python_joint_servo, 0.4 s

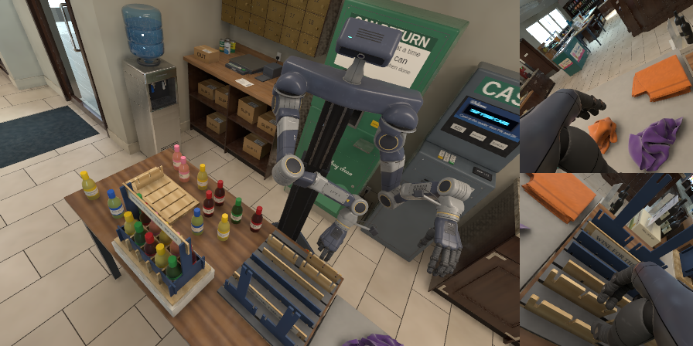R joints -26 67 -101 65 40 -91 122, 404 149 134, 0 -1 -100, 93 -36 0, 23, tips 15 28 125, 23 66 125, 6 65 126, -10 40 66, -21 39 59. L joints 80 32 -37 118 46 -91 -14, 424 411 347, 24 1 -97, -97 -4 -24, 96, tips 15 12 123, 21 -106 124, 4 -106 125, -13 -107 122, -28 -104 102. Torso joints 786. Base. Camera 1028 -67 1013, -72 -14 -67, -33 93 15
right.servo_j([-0.446, 1.172, -1.760, 1.143, 0.701, -1.580, 2.133])
right.gripper.move(0.023)
right.move_thumb(0.015, 0.028, 0.125)
right.move_index(0.023, 0.066, 0.125)
right.move_middle(0.006, 0.065, 0.126)
right.move_ring(-0.010, 0.040, 0.066)
right.move_little(-0.021, 0.039, 0.059)
left.servo_j([1.398, 0.551, -0.644, 2.054, 0.806, -1.589, -0.243])
left.gripper.move(0.096)
left.move_thumb(0.015, 0.012, 0.123)
left.move_index(0.021, -0.106, 0.124)
left.move_middle(0.004, -0.106, 0.125)
left.move_ring(-0.013, -0.107, 0.122)
left.move_little(-0.028, -0.104, 0.102)
torso.move(0.786)
base.move(0.000, 0.000, 0.000)

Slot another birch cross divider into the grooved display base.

right.servo_j([-0.502, 1.131, -1.756, 1.045, 0.672, -1.509, 2.121])
right.move_thumb(0.015, 0.027, 0.125)
